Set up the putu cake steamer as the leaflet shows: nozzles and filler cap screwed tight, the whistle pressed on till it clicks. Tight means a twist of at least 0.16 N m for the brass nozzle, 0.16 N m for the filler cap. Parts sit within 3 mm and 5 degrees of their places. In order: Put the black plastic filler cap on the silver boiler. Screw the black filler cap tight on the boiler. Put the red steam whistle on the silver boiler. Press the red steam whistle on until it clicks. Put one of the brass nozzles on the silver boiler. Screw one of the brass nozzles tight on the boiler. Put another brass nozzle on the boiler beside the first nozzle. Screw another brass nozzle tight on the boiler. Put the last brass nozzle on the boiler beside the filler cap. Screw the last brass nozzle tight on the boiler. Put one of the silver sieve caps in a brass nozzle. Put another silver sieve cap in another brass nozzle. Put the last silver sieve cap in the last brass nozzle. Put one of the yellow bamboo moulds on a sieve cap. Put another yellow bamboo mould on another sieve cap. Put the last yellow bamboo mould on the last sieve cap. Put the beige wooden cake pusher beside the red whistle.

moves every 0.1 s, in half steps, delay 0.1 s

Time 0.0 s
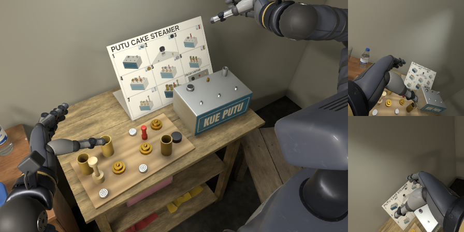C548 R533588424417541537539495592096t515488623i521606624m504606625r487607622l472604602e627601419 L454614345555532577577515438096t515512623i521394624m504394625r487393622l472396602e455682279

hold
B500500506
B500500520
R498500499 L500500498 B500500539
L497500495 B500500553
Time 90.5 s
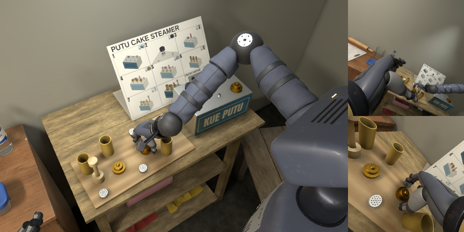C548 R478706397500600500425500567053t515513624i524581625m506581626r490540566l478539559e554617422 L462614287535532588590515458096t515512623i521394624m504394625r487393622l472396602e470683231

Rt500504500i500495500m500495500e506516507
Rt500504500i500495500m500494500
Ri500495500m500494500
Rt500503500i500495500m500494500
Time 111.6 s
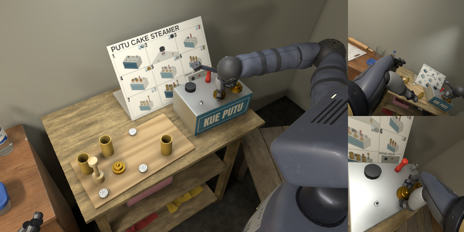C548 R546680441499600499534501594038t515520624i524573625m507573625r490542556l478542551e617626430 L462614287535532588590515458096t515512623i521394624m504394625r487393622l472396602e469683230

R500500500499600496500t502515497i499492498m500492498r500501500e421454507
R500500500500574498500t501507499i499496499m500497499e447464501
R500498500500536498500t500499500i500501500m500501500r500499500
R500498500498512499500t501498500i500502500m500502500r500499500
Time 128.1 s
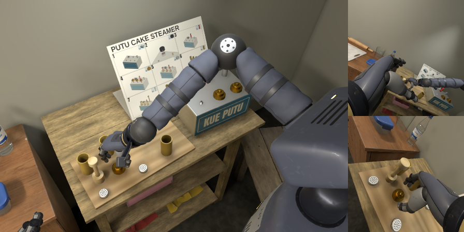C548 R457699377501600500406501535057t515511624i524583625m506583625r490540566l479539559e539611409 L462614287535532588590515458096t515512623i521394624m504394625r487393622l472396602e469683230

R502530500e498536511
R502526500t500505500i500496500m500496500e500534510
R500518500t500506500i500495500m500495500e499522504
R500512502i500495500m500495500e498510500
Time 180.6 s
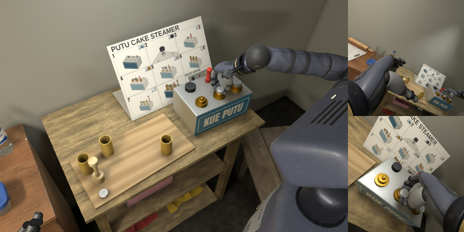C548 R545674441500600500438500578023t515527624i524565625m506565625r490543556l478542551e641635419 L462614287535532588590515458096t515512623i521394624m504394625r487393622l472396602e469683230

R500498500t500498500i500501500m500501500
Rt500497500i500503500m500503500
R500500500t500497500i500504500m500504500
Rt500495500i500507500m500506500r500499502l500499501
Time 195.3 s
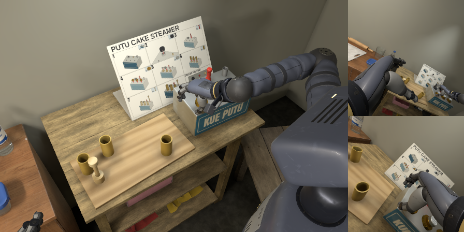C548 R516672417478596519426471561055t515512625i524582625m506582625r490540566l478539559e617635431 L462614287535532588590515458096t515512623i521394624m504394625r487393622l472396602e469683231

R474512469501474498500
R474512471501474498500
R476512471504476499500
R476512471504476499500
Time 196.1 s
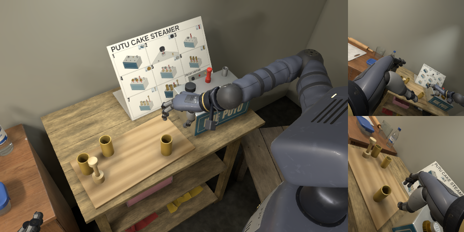C548 R504677404476596514408472528055t515512625i524582625m506582625r490540566l478539559e609638433 L462614287535532588590515458096t515512623i521394624m504394625r487393622l472396602e469683231

R476516471504476499500
R477516473504478501500
R482520478504482501500
R488520484502488501500
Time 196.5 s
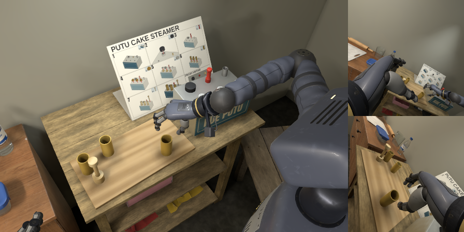C548 R499681397474596512404473510055t515512625i524582625m506582625r490540566l478539559e604639433 L462614287535532588590515458096t515512623i521394624m504394625r487393622l472396602e469683230

R494512491
hold
R500500500
hold
hold
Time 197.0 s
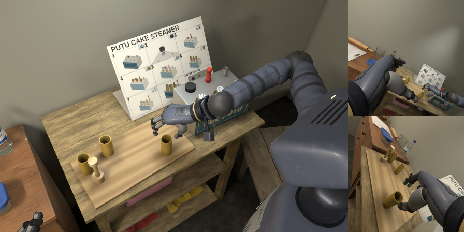C548 R498684396473596512404472507055t515512625i524582625m506582625r490540566l478539559e602640433 L462614287535532588590515458096t515512623i521394624m504394625r487393622l472396602e469683230

hold
R500512500
R500526500
R500534500
R500536500502500500500
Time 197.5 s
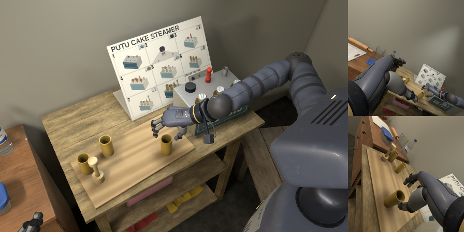C548 R497687396473596512404472507055t515512625i524582625m506582625r490540566l478539559e602642433 L462614287535532588590515458096t515512623i521394624m504394625r487393622l472396602e469683231

R502532500
R502528500t500506500i500496500m500496500
R500522500t500507500i500495500
R500514500i500495500m500496500
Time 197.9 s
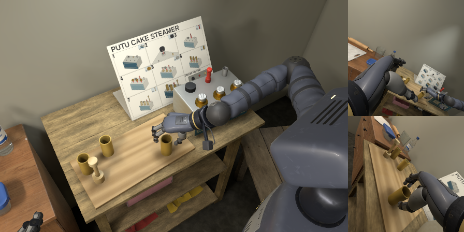C548 R498694396473595513404472506051t515514625i524580625m506580625r490540566l478539559e601645433 L462614287535532588590515458096t515512623i521394624m504394625r487393622l472396602e469683231

R500508500t500505500i500495500m500496500
Rt500504500i500495500m500496500
Rt500504500i500495500m500496500
R500498500500498498500t500504499i500495500m500496500
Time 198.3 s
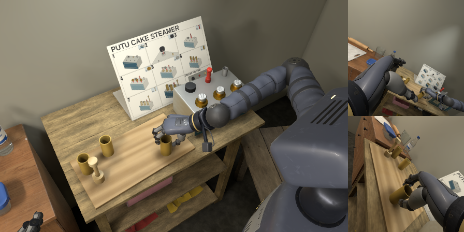C548 R498696396473595513404472506039t515520625i524574625m506575625r490540566l478539559e601646433 L462614287535532588590515458096t515512623i521394624m504394625r487393622l472396602e469683231

Rt500500499i499500500m501496500
R500500500500500500500t500504499i499499500m501500500
Rt501509499i499497500m500499500r500500498l501501498
Rt501512498i500495499m500498499r500500497l501501497
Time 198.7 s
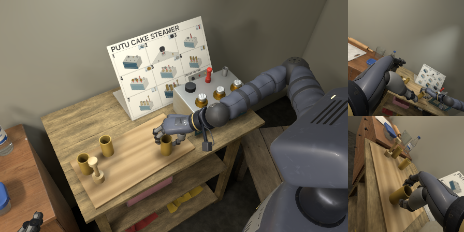C548 R497696396474596513404473506038t515520624i524573625m507574625r490540566l478539559e601646433 L462614287535532588590515458096t515512623i521394624m504394625r487393622l472396602e469683231

R500496500t501510499m500496499
R500480500i499493499m500494499r500500497l501500498
R500460500500504500500t501510499i499494499r500500497l501500498
R500436500498510500500t501510498m500496499l500500498e493470504
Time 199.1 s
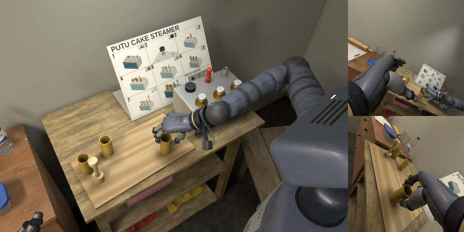C548 R497693396474596513404473506036t515522624i524572625m506573625r490540562l479539556e601645433 L462614287535532588590515458096t515512623i521394624m504394625r487393622l472396602e469683231

R500414500496514501500r500500497l500500498e486458503
R502402501496516501500
R507400504496518501500r500501497l500501498
R520404516496520501500
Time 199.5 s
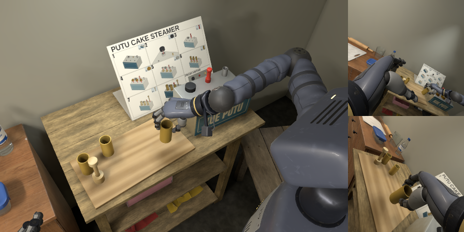C548 R498674396474596513406472518036t515522624i524572625m506573625r490540559l479540554e600638434 L462614287535532588590515458096t515512623i521394624m504394625r487393622l472396602e469683231

R536416530496522501500
R554434546498522500500r499501498l500501499
R567454558500522500500
R575472562501522498500
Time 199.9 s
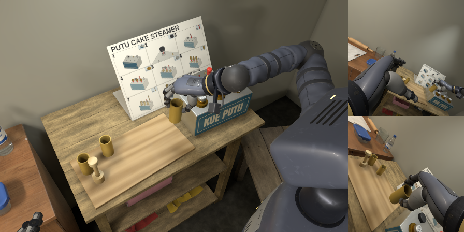C548 R507657404476596515410472534036t515522624i524572625m506573625r490541557l478541552e606631433 L461614287535532588590515458096t515512623i521394624m504394625r487393622l472396602e469683231

R577484564501520498500r500502499l500501499
R578492566501522498500
R578498566501522498500
R578500566501522498500
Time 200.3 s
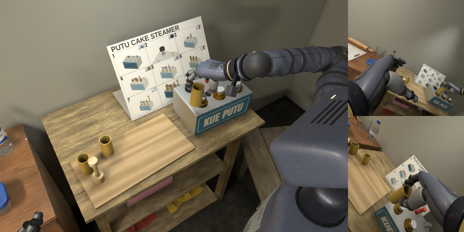C548 R525653419480596520417473548036t515522624i524572625m506573625r490543556l478542551e627631427 L462614287535532588589515458096t515512623i521394624m504394625r487393622l472396602e469683231

R578500566501522498500
R576500566501522496500
R576500566499522496500
R576500568497522497500e555510454 Le502500500
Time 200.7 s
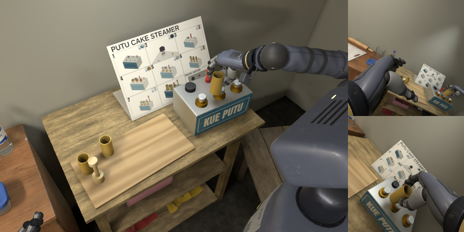C548 R542654433486596523425474561036t515522624i524572625m506573625r490543556l478542551e644632417 L462614287535532588589515458096t515512623i521394624m504394625r487393622l472396602e469683231

R576502566497522495500e543512459
R568504560495520495500e533508467
R557508550493520498500e524504473
R540512536493516498500
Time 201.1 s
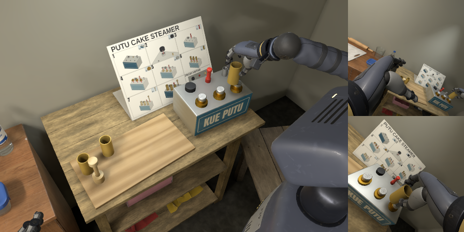C548 R558654447492597521435479573036t515522624i524572625m506573625r490543556l478542551e655634407 L462614287535532588590516458096t515512623i521394624m504394625r487393622l472396602e470683231

R524514521495510497500
R511510510497504497500
hold
R498498500500500500500
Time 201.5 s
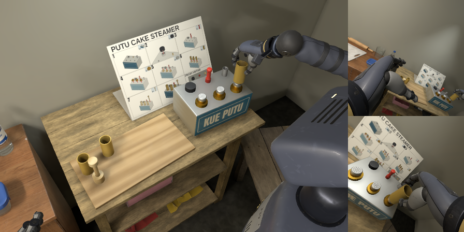C548 R563657451495598518440482578036t515522624i524572625m506573625r490543556l478542551e657634405 L462614287535532588590515458096t515512623i521394624m504394625r487393622l472396602e470683231

hold
R500500500
hold
R501504498502500501500
R501508498507500502500
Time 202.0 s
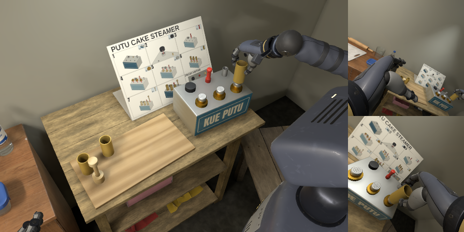C548 R563657451494598518440482578036t515522624i524572625m506573625r490543556l478542551e657634405 L462614287535532588590515458096t515512623i521394624m504394625r487393622l472396602e469683231

R501510498509500502500
R501514498
R500516500
R500514500
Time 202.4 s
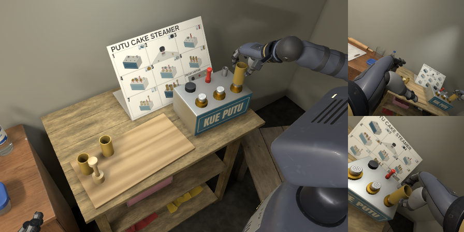C548 R563659451493597523440478577036t515522624i524572625m506573625r490543556l478542551e658634403 L462614287535532588590515458096t515512623i521394624m504394625r487393622l472396602e470683231

R500514500
R500516500
R500516498
R500516498i500495499m499496499
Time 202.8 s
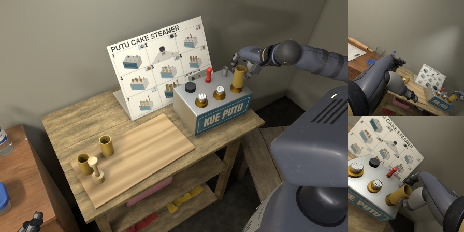C548 R563663451493597523440478577036t515522624i524572625m506573625r490543556l478542551e659634402 L462614287535532588590515458096t515512623i521394624m504394625r487393622l472396602e470683231

R500512500
R500508500
R500504500
R500502500
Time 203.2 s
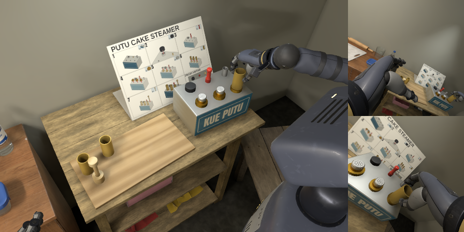C548 R563665451493597523440478577035t515522624i524572625m505573625r490543556l478542551e659634402 L462614287535532588590515458096t515512623i521394624m504394625r487393622l472396602e470683231

hold
hold
Rt500505499i500497499m500498499
R500498500t500499500i500499500m500499500
Rt500498500i500502500m500502500
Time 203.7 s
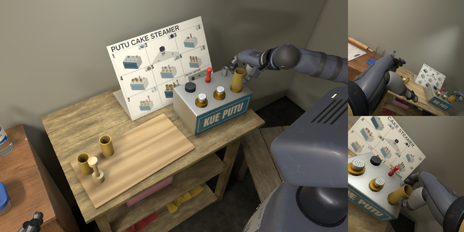C548 R563666451493597523440478577036t515522624i525572625m505573625r490543556l478542551e659634402 L462614287535532588590515458096t515512623i521394624m504394625r487393622l472396602e470683231

Rt500498500i500503500m500503500
Rt500497500i500504500m500505500
Rt500493500i500507500m500507500r500499502l500499501
Ri499506500m500505500r500497503l501498505
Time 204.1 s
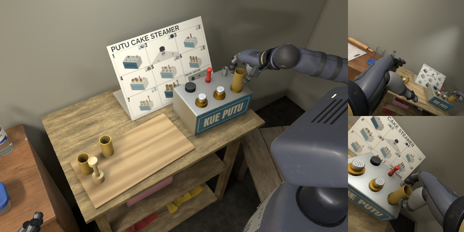C548 R563665451493597523440478577042t515519624i525576625m505577625r490543556l478542551e659634402 L462614287535532588590515458096t515512623i521394624m504394625r487393622l472396602e469683231

Rm501503500r500499505l500499503
Rr500499503l501498505
R500496500r500501505l500500503
R500482500r500499505l500500503
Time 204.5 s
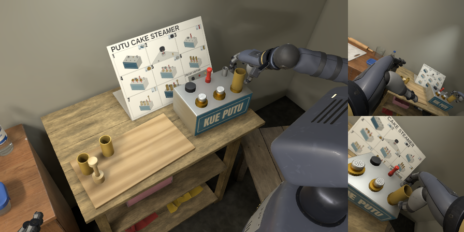C548 R563665451493597522440478577052t515513624i524581625m506581625r490541561l478540556e659634402 L462614287535532588590515458096t515512623i521394624m504394625r487393622l472396602e469683231

R498464499t500499500i500501500m500501500r500499505l500500502
R481452490500498502500
R460452479502496501500t500499500
R434476467502490501500l501500501
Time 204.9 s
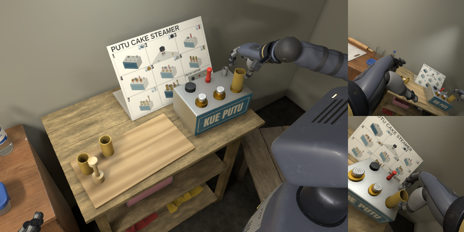C548 R560657449492597523440477576054t515513624i524582625m506582625r490540566l478540558e658634404 L462614287535532588590516458096t515512623i521394624m504394625r487393622l472396602e469683231

R414502459503484503500
R407516457503480503500
R409520454501476504500l500499501
R411520454501476506500
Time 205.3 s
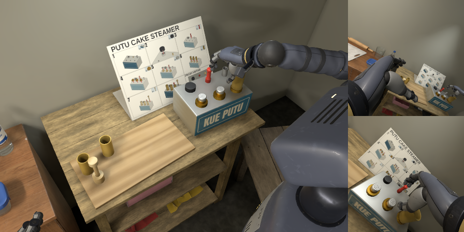C548 R541657441487596523431474567054t515512624i524582625m506582625r490540566l479540559e646632415 L462614287535532588590515458096t515512623i521394624m504394625r487393622l472396602e470683231

R411522454503478505500
R409522454501476504500
R409522456500476502500e421500538 Le500502500
R409522456500478502500
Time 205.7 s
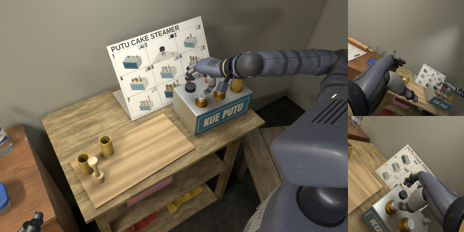C548 R521662430480596521420472553054t515512624i524582625m506582625r490540566l478539560e631633425 L462614287535532588590515458096t515512623i521394624m504394625r487393622l472396602e470683231

R409518456501478504500
R409522456500476502500
R409522456500476502500
R411522456502478501500e415506514
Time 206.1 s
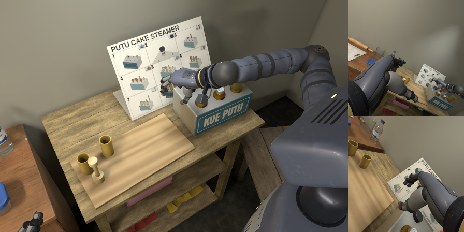C548 R500667421476595518412471538054t515512624i524582625m506582625r490540566l478539560e611633432 L462614287535532588590515458096t515512623i521394624m504394625r487393622l472396602e469683230

R411520456503478503500
R409518454501478504500
R409522454503478503500
R409522456503478503500
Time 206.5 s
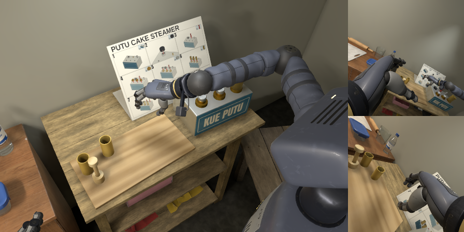C548 R480672410472595515408469523054t515512624i524582625m506582625r490540566l478539560e591636434 L462614287535532588590515458096t515512623i521394624m504394625r487393622l472396602e469683230

R411522456502478501500e414508486
R411522456502476501500e420504482
R412522458503478503500e423510478
R421526464505480503500e430512476
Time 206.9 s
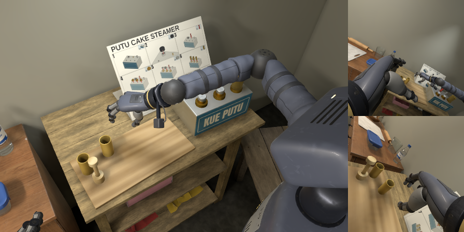C548 R459677400469594512405468505054t515512624i524582625m506582625r490540566l478539560e572638431 L462614287535532588590515458096t515512623i521394624m504394625r487393622l472396602e469683230

R435526468505480503500e445510478
R456522478503484503500
R474520488502492501500
R489512497500496502500
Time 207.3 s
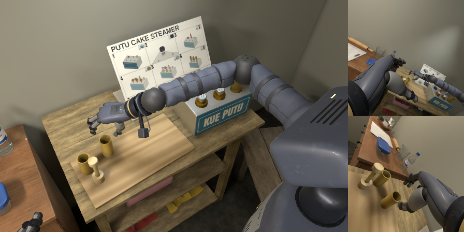C548 R447682394466593510406467492054t515512624i524582625m506582625r490540566l478539560e559640426 L461614287535532588590515458096t515512623i521394624m504394625r487393622l472396602e469683231

hold
hold
hold
R500512500
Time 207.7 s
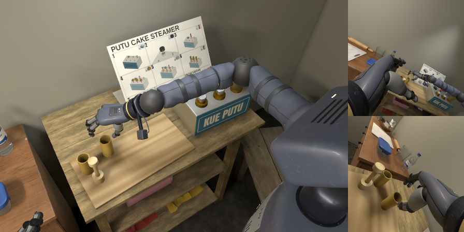C548 R446683394465593510406466491054t515512624i524582625m506582625r490540566l478539560e558641425 L462614287535532588590515458096t515512623i521394624m504394625r487393622l472396602e469683231

R500526500
R502536500
R502538501
R500534500
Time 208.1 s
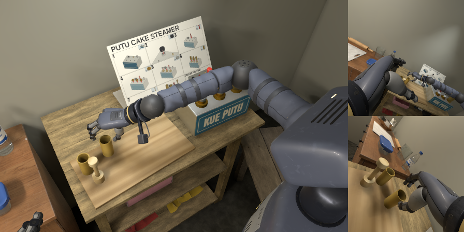C548 R446689394465593510406466491054t515512624i524582625m506582625r490540566l478539560e558644425 L462614287535532588590515458096t515512623i521394624m504394625r487393622l472396602e469683231

R500530500t500504500i500496500m500496500
R500522500t500505500i500495500m500495500
R500514500i500495500
R500506500502500500500t500504500i500495500m500495500
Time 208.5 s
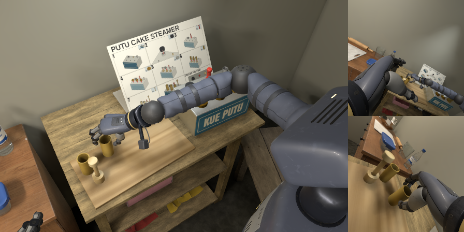C548 R446695394465593510406466491047t515516624i524578625m506578625r490540566l478539560e558648424 L462614287535532588590515458096t515512623i521394624m504394625r487393622l472396602e469683231

Rt500504500i500495500m500495500
Rt500504500i500495500
Rt501500500i500495500m500499500
Rt500499500i500498500m500501500
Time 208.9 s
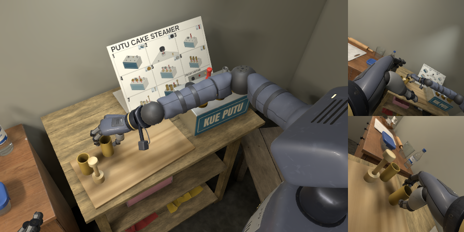C548 R446695394465593510406466491040t515518625i524573625m506574625r490540566l478539560e558649424 L462614287535532588590515458096t515512623i521394624m504394625r487393622l472396602e469683231

Rt500505500m500498500r500500499l500500499
R502498501t500509498i499499499m500496499r500500497l501500497
R509484504t500506499m500498499
R519466510500502500500m500498499r500500497
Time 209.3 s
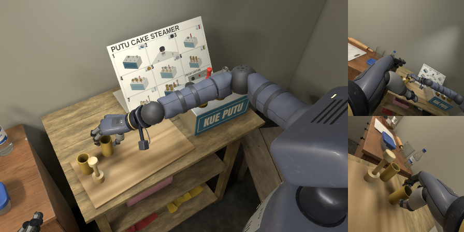C548 R446695394465593510406466491037t515520624i524572625m506573625r490540564l479539558e558649424 L462614287535532588590515458096t515512623i521394624m504394625r487393622l472396602e469683231

R544454522498508499500t500504500i500498500m500497500r500500497l500500498e541468523
R570448533497514497500m500497500r500500497l500500498e563466530
R584448539497518497500t500505499i500497500r500500497l500501498e575472529
R588450540497520497500t500507499m500497499r500500497l501501498e580472526
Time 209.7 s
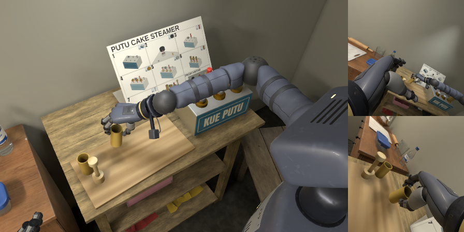C548 R458685399467594512406467498037t515520624i524571625m506573625r490540561l479539555e567643429 L462614287535532588590515458096t515512623i521394624m504394625r487393622l472396602e469683231

R588452542498520499500t500508499m500496499l501501498e581474519
R590456542498520499500i500497500r500501498l500501498e588476516
R591456544497520497500t501510498i500495499m500494498r500501498l500501498
R591454544497520497500i499494499
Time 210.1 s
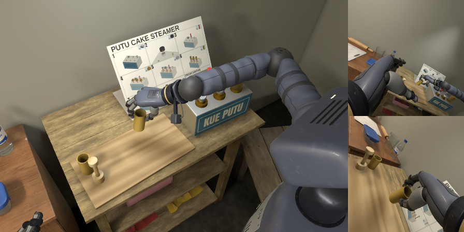C548 R478675409470594515406468514036t515521624i524571625m506573625r490540558l479540553e586638433 L462614287535532588590515458096t515512623i521394624m504394625r487393622l472396602e469683230

R590454542499520496500m500493498r499501499
R590456542499520496500i499495499m500494499r499501499l500501499
R591454544499520496500
R591454544499522496500
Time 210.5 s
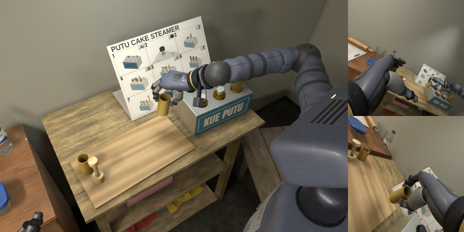C548 R498665418475595518409470528035t515521624i523570625m506572625r490541557l478541551e605633433 L462614287535532588590515458096t515512623i521394624m504394625r487393622l472396602e469683230

R591456544500522498500t500511498r500502499
R591456544500520498500
R591456544499520496500
R590458542499520496500
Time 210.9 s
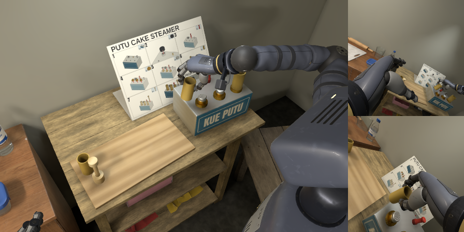C548 R518655428479595521414472543035t515521624i524570625m506572625r490543556l478542551e624631428 L462614287535532588589515458096t515512623i521394624m504394625r487393622l472396602e469683230

R591466544499520496500
R591478544499522496500
R582504540499520496500
R563528532500518498500
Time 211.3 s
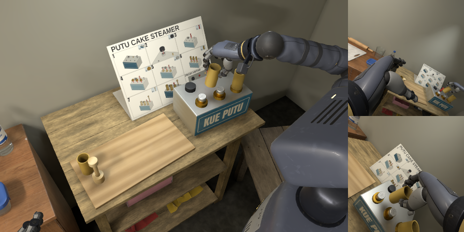C548 R538649438485596523421474556035t515521624i524570625m506572625r490543556l478542551e641632419 L462614287535532588589515458096t515512623i521394624m504394625r487393622l472396602e469683230

R537538518500514498500
R514534507500510498500e510508491 Le500498500
R500520502
hold
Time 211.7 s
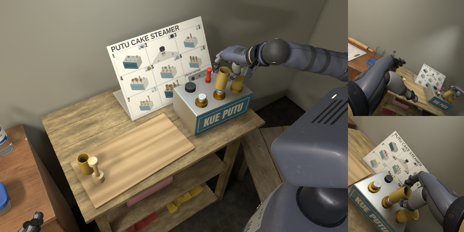C548 R546656441488596524427475563035t515521624i524570625m506572625r490543556l478542551e649633413 L462614287535532588590515458096t515512623i521394624m504394625r487393622l472396602e469683230

hold
hold
R500502498499500496500
R498502499498500490500
R496502499497500488500
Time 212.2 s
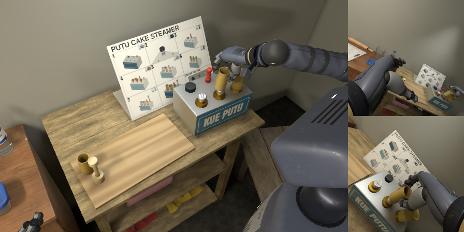C548 R546657441489597524426476563035t515521624i524570625m506572625r490543556l478542551e648633414 L462614287535532588590516458096t515512623i521394624m504394625r487393622l472396602e469683230

R498504500498500490500
R500510500
R500514500500500498500
R500514500
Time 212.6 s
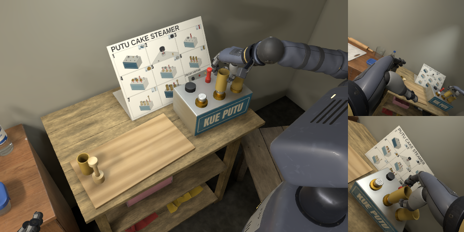C548 R545658441496597522425482564035t515521624i524570625m506572625r490543556l478542551e645633416 L462614287535532588590515458096t515512623i521394624m504394625r487393622l472396602e469683230

R500514500
R500516500
R500516500
R502516500
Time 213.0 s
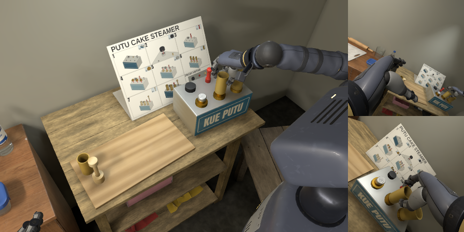C548 R545662441496597522425482564035t515521624i524570625m506572625r490543556l478542551e646633416 L462614287535532588590515458096t515512623i521394624m504394625r487393622l472396602e469683230

R500514500
R500510500
R500508498
hold
